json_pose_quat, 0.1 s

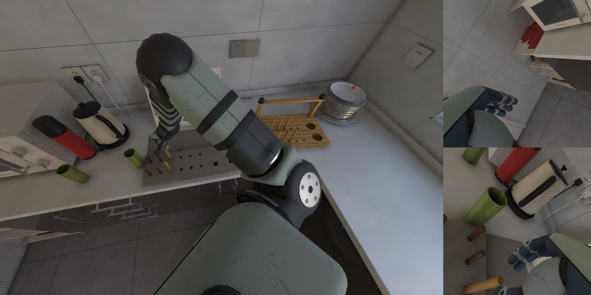R 553 -155 941, -1 0 -100, 98 18 -1, 31, tips 12 18 105, 20 61 105, 5 61 105, -8 34 55. L 411 457 1154, 0 0 -100, -82 -58 -1, 81, tips 13 10 103, 18 -89 104, 3 -89 105, -11 -90 102. Base. Head -48 56. Camera 102 -51 1501, 37 -41 -83, -74 -67 0
{"right": {"position": [0.553, -0.155, 0.941], "rotation": [0.003, -0.639, -0.769, 0.004], "gripper": 0.031, "thumb": [0.012, 0.018, 0.105], "index": [0.020, 0.061, 0.105], "middle": [0.005, 0.061, 0.105], "ring": [-0.008, 0.034, 0.055]}, "left": {"position": [0.411, 0.457, 1.154], "rotation": [0.002, -0.888, 0.459, -0.002], "gripper": 0.081, "thumb": [0.013, 0.010, 0.103], "index": [0.018, -0.089, 0.104], "middle": [0.003, -0.089, 0.105], "ring": [-0.011, -0.090, 0.102]}, "base": [0.000, 0.000, 0.000], "head": [-0.837, 0.986]}

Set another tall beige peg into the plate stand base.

{"right": {"position": [0.552, -0.157, 0.941], "gripper": 0.030, "thumb": [0.012, 0.019, 0.104]}, "left": {"position": [0.411, 0.456, 1.154], "rotation": [0.003, -0.888, 0.459, -0.001]}, "head": [-0.835, 0.986]}
